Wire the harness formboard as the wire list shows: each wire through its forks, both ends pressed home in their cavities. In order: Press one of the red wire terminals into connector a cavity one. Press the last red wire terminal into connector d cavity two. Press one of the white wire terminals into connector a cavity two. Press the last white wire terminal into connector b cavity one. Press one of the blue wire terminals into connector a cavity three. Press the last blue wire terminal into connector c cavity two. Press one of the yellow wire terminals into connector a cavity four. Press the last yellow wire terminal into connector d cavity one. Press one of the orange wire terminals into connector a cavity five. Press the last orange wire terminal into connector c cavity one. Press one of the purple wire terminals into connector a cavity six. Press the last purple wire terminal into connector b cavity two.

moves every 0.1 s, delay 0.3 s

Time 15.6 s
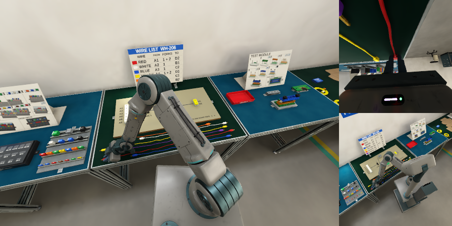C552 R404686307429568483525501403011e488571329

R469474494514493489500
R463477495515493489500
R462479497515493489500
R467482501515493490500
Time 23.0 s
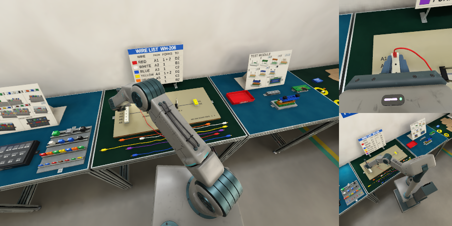C552 R416670404485574565598500522020e482575328

R520473486505495494503
R528485488507492492500
R533494489508490490500
R537500489509489488500
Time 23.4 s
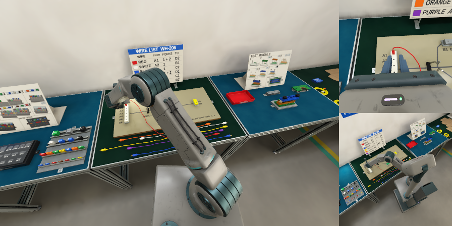C552 R421654396486572568596494526023e488558319

R538501490510489488500
R538501490510488488500
R537500490510488488500
R538500490510488488500
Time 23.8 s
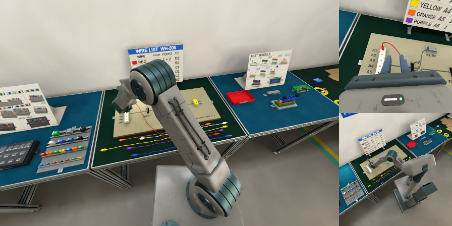C552 R436653392486565575589475538023e491550313

R537501490510488488500
R537501490510488488500
R536501489510489488500
R536500489510489488500
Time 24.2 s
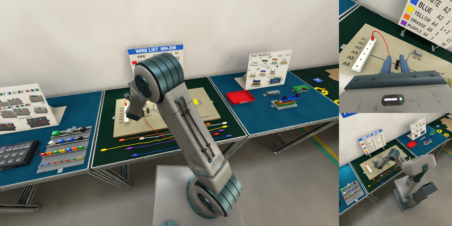C552 R451653388482556581576455548023e496545311

R536500489508489488500
R537502489505490488500
R539503488501492487500
R538504487496495486500
